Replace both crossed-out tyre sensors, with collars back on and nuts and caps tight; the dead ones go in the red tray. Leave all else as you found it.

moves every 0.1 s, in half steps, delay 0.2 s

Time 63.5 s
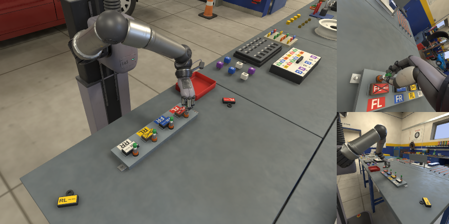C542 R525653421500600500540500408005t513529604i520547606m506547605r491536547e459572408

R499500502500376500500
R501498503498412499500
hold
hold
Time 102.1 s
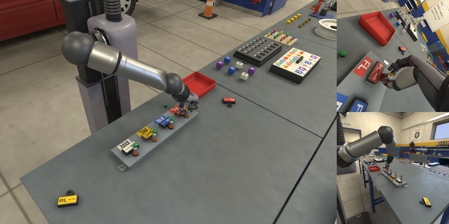C542 R525659421500600500581500559024t512521604i520558606m505558605r492533556e443582393

R499498502500498500500t500505500i500494500m500495500
hold
R501500503500496500500t500505500i500493500
R501500503t500505500i500493499m500495500
R501500503500496500500t500504500i500493499m500495500
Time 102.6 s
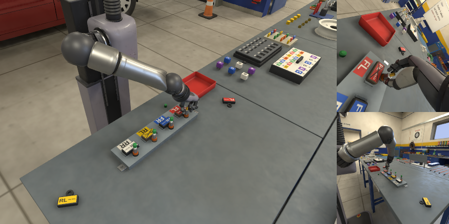C542 R525659421500600500580500560015t512526605i520552606m505553605r492533556e443582393

R502498501500494500500t500499500i500495500m500495500
R502498501500492500500t500499500i500499500m500495500
R501498503500484500500m500495500
R499500502499448502500t501503499i499497499m500499500
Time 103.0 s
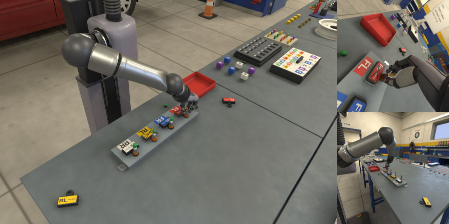C542 R525659421500600500578500563010t512525605i520548606m505548605r492533556e443583392

R499500502499408502500t501509498i499495499m500499499r500500499
R500500500500380500500t501512497i499493498m500499498r500500497
R500500500502368501500t500511497m500498498
R501500503502364501500t500510497i498492497m500496498
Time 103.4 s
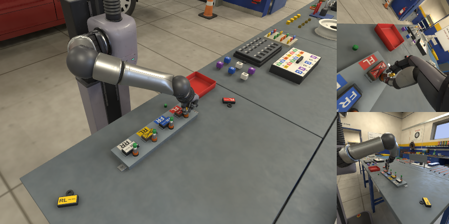C542 R525659420500600499534501594008t513527605i521548606m505548605r492534554e448593390

R499498504500364500500t500510497i498492497r500500498
R499498504500364500500t500511497m499495498r500500498
R499498502500364500500i498492497r500500498
R499498502500364500500r500500498
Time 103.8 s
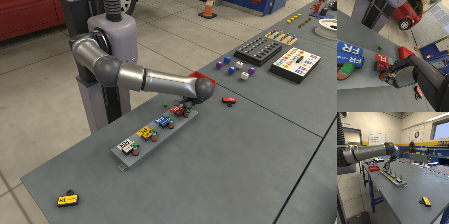C542 R525659421500600500464500593007t513528605i521547606m505547605r492534552e465600397

R499498502499364502500m500495498r500500498
R499498502499364502500e551472564
R499498502499364502500r500501498e537448562
R500498500497364501500e523428559
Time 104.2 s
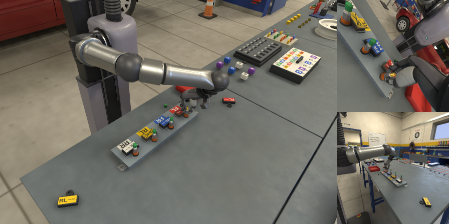C542 R525659421500600501407500537006t513528605i521547606m505547605r492534549e477601408

R500500500498364499500e508422552
R498500499500364500500t499509497m500496498r500501499
R498500499499364502500t499510497m500495498
R500498500499364502500
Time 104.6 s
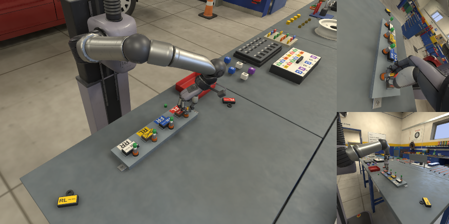C542 R525659421500600500415500447006t512528605i521547606m504547605r492535548e479588417

R500498500500366500500r499501499
R500498500500366500500
R501498503500366500500
R501498503500364500500
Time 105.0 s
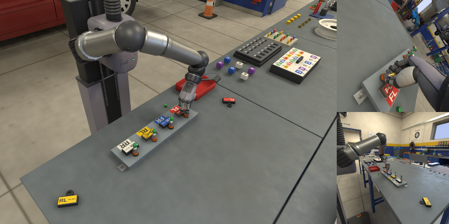C542 R525659420500600500480500402006t512528604i521547606m504547605r491536547e472580414

R501500503500364500500
R499500502500364500500
R501500503500366500500
R501500503500366500500
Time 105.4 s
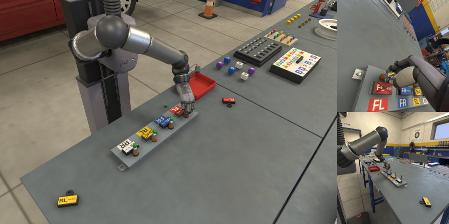C542 R525659421500600500550500414006t512528604i521547606m504547605r491536547e459575405

R501500503500372500500
R501498503500410500500
R501498503499454497500
hold
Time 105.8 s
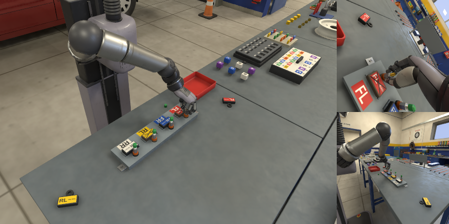C542 R525659421499600500595501470006t512528604i521547606m504547605r491536547e445576397

hold
hold
Rt501508498i498494498m500496498
R501500503501504503500t500503499i499498499m500499499
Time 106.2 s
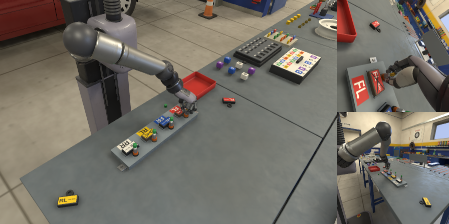C542 R525659421500600500597499476006t511528604i521547606m504547605r491536547e444577397

R501500503499512502500t500499500i500501500m500501500
R502498501500524500500t500498500i500502500m500502500
R502500501500560500500t500497500i500503500m500503500
R501500503500596500500t500496500i500504500m500505500
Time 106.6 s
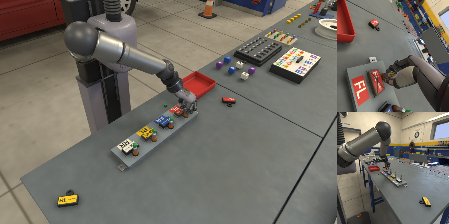C542 R525659421500600500594500467010t511526605i521549606m504549605r491536547e445576397

R501500503500622500500t501493500i500510499m500509500r500499504
R501498503498632499500t501496500i500508500
R502498501498634499500t501498500i499505500m501504500r500500505
R501498503497634501500r501499505
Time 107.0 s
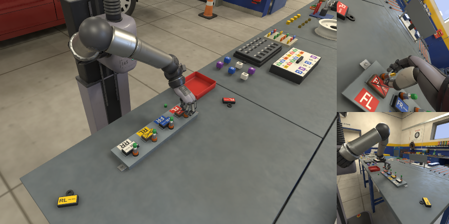C542 R525659421500600501558501418023t512521605i521557605m504556605r491535549e457574405

R499498502499634502500
R499498502499634502500r500499503
R499498502500634500500
R499500502498634499500
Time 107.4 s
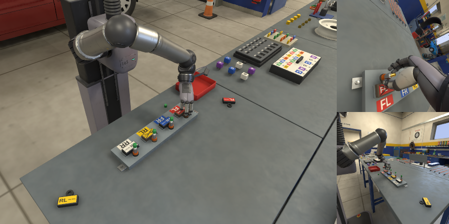C542 R525659420500600501470500405024t512521605i520558606m505557605r492534555e471578414

R499500502497634501500r500500501
R499500502499634502500
R501498503500634500500
R501498503500634500500
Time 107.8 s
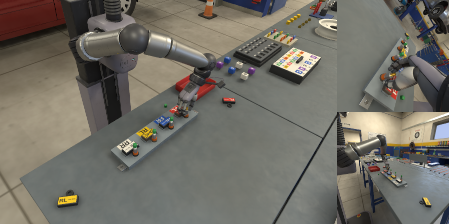C542 R525659421500600500415500448024t512521605i520558606m505557605r491534555e479587417

R499498502500634500500
R497498501500634500500
R497498501500634500500
R499498502500634500500e448522428
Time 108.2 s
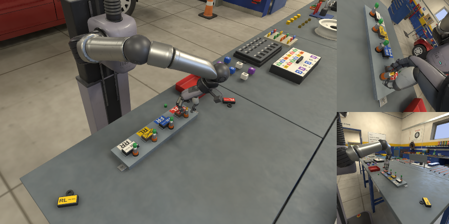C542 R525659421500600500404500526024t512521605i520558606m505557605r491534556e479593414

R499500502500636500500e430534411
R499498502500636500500e409534406
R498498499500636500500e398524415
R499496502500634500500e395508430
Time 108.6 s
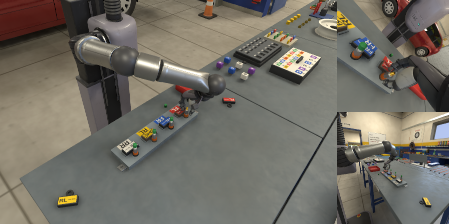C542 R525659421500600499463501593024t512521605i520558606m505557605r491534556e467597400

R499496502500634500500
R499496504502636501500
R499496504501636498500
R499496504501628498500
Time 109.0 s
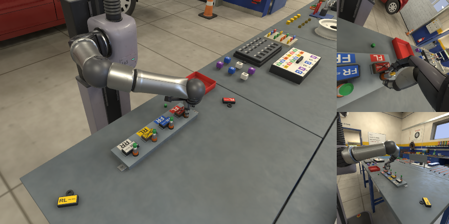C542 R525659420499600499542502591024t512521605i520558606m505557605r491534556e450596390

R501496503502590497500
hold
hold
hold
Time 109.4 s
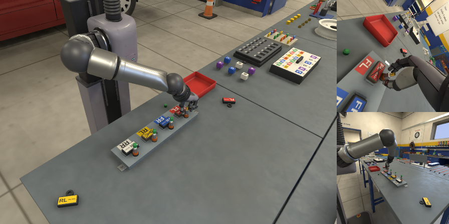C542 R525659421500600500580500559024t512521605i520558606m505557605r491534556e442584391

hold
Rt501505500i500495500m500496500
R501498503500498500500t501506500i500494500m500495500
R501500503500496500500i500494500m500495500
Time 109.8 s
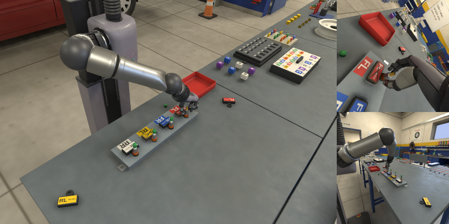C542 R525659420500600500581500559023t512521605i520557606m505557605r491534556e441584392

Rt500505500i500494500m500495500
R501500503499496502500t500505500i500494500m500495500
R501498503500494500500t500505500i500494500m500495500
R501498503500492500500t500500499i500499499m500495500
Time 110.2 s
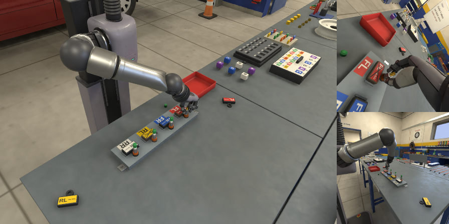C542 R525659421500600500579500561010t513527605i520550606m505550605r491534556e442585391

R501498503500484500500t500505498i499496498m500499499
R501500503499450502500t501510497i499495498m500498498r500500499
R502500501499410502500t501514496i499493498m500498498r500500497
R500500500500380500500t501511497i499494498
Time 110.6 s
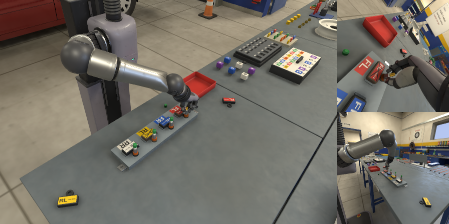C542 R525659421500600500571501570009t513527605i520549606m505548605r491534556e442588390

R501498503503368499500i498493498
R501498503503366499500t500510497m499496498r500500498
R499498504502366501500t500511497i498492498m499495498r500500498
R499498504500366500500t500512496i498492497m500495498r500500498
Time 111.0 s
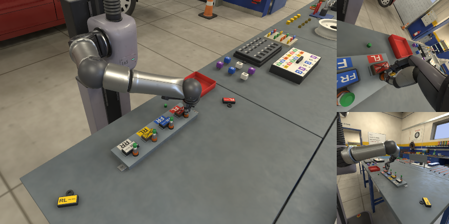C542 R525659420500600500495500600007t513529604i520549606m505549605r491534552e455600392

R499498504500364500500r500500498
R501498503500364500500r500500498
R499498502497366501500
R499498502497366501500r500501498e554466566
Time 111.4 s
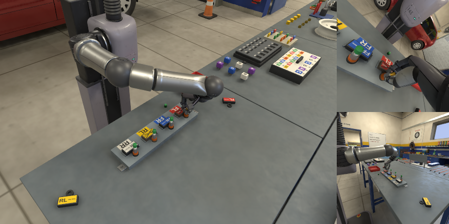C542 R525659421500600501424500564007t514529604i520549606m505548605r491534550e471603402

R499498502497366501500e540440566
R499498502497366501500e526422564
R500498500500366500500e509428547
R498498499500366500500t499511496r500501499
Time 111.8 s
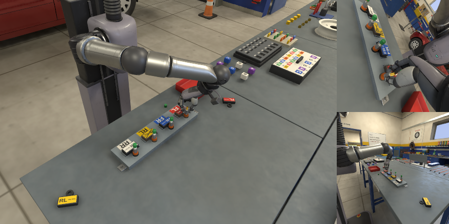C542 R525659421500600500400500499007t514529604i520549606m505549605r491535548e479595413

R498498499500366500500
R500498500500366500500
R500498500500366500500
R502500501500366500500
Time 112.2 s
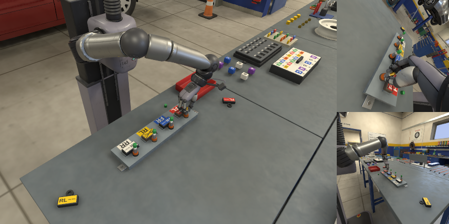C542 R525659421500600500432500427007t513529604i520549606m505549605r491536547e477585415

R502498501500366500500
R501498503500366500500
R501498503500366500500
R501500503500366500500
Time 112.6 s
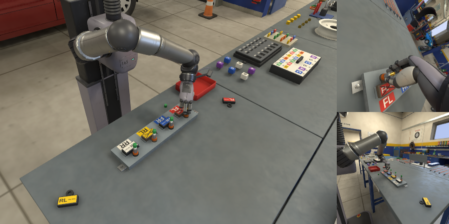C542 R525659421500600500507500400007t513529604i520549606m505549605r491536547e467578410

R501500503500366500500
R499500504500368500500
R498500503500370500500
R499500502501386498500
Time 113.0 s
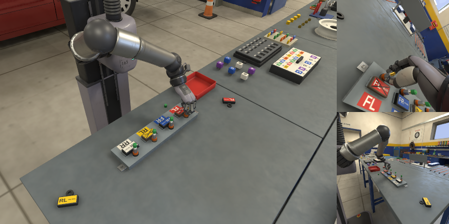C542 R525659421499600500577501436007t512529604i520549606m505549605r491536547e452577400

R501500503501404498500e456490489
R501500503500416500500e486466517
R503498502500436500500e501460527
R503494502499462497500
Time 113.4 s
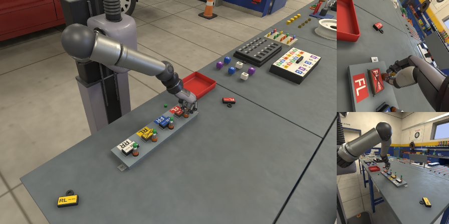C542 R524659421499600500600501500007t512530604i520549606m505549605r491536547e443575397

R503492502
R502490501
hold
R502494501
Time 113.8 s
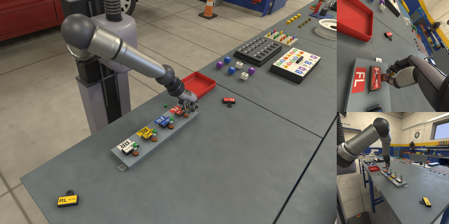C542 R525658421500600500599500511007t512530604i520548606m505549605r491536547e443572399

Rt502510497m500493497
hold
hold
R499480502
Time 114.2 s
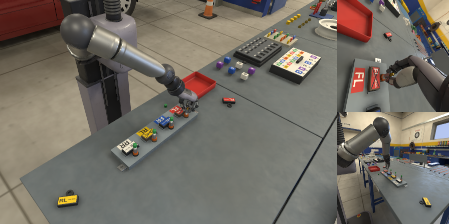C542 R525657421500600500599500511007t512529604i520548606m505549605r491536547e442572399

R499462502500504500500
R499456502500528500500
R501462503500556500500
R504466501499582502500
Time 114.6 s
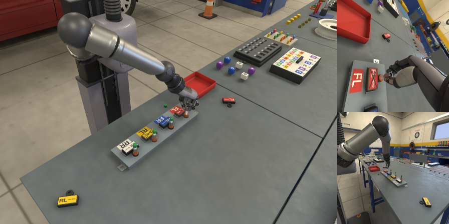C542 R525653420500600500600500506007t513529604i520548606m505549605r491536547e440570400

R516462491499602502500
R529466476500618500500
R547476460498628499500
R556494451498630499500
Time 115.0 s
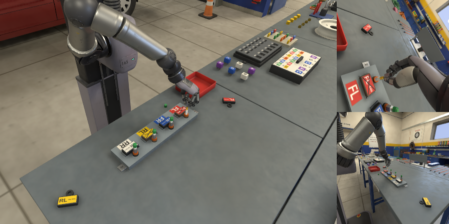C542 R528646418499600500582501443007t513529604i520548606m505549605r491536547e446560413

R556520454498630499500e617534566
R544540464498628499500e619554560
R527554478498628499500e613572551
R514558490498626499500e598586533
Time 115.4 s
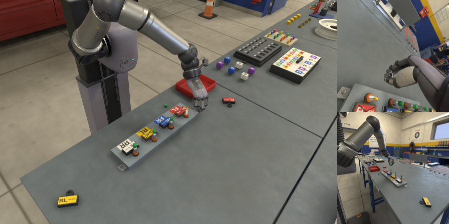C542 R537650410499600500518501402007t513529604i520548606m505549605r491536547e466564424

R506558499498622499500e584602509
R500558500498600499500e563600490
R497562501499562502500e540584481
R497560501
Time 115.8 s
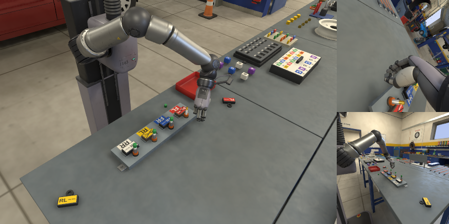C542 R538660409500600500451500413007t513529604i520548606m505549605r491536547e481580427

R497546501
R499530502
hold
hold
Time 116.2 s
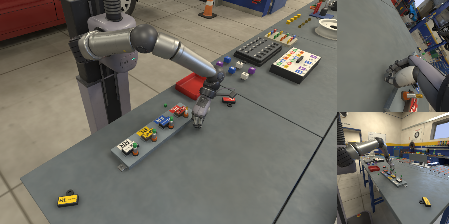C542 R538668409499600500446500416007t513529604i520548606m505549605r491536547e484588426

hold
hold
R500500500
Rt500506499i499496499m500497499
Rt500501500i500499500m500499500
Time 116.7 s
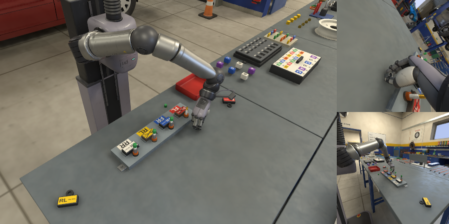C542 R538668409499600500446500416007t513529604i520548606m505549605r491536547e484589426

R500500500500498500500t500499500i500501500m500502500
R499500502500500500500t500498500i500503500m500503500
Rt500497500i500504500m500505500
Rt500493499i500508499m500508500r500499502
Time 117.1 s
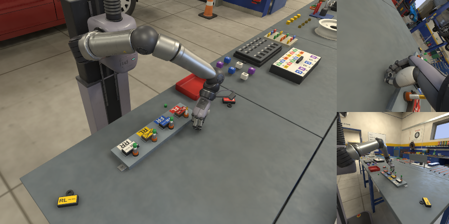C542 R538669409499600500446500416011t513527605i521550606m505550605r491536547e484589426

R499490502t500491499i499510499m500509500r500499504
R499470502t500493500i499508500r500498505
R500450500i500504500r500499505
R500434500t500499500i500501500r500499504
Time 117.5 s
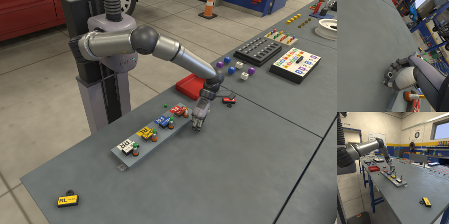C542 R538666409499600500446500416029t513518604i520561605m505560605r491534551e484588426

R498426503r500500503
R493422507
R479426520
R460436538
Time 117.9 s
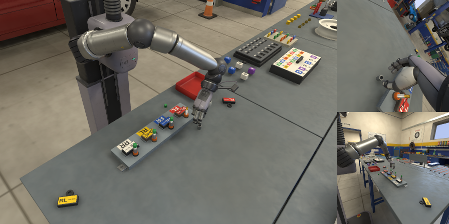C542 R537655409499600500446500416030t513518604i520561605m505560605r491534555e481582426

R444458554
R435490560
R445522552500500500500
R466548532e500496507
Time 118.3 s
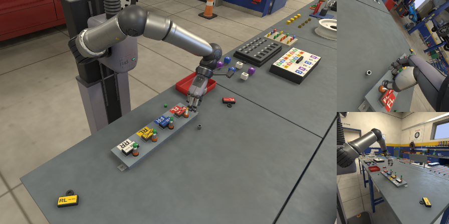C542 R528648418500600500446500416030t513518604i520561605m505560605r491534555e475572426

R485560514
R497564505
R499558502
R499544502
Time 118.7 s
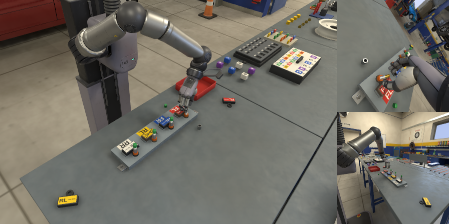C542 R525657421500600500446500416030t513518604i520561605m505560605r491534555e476573427

R500528500
R500514500
hold
hold
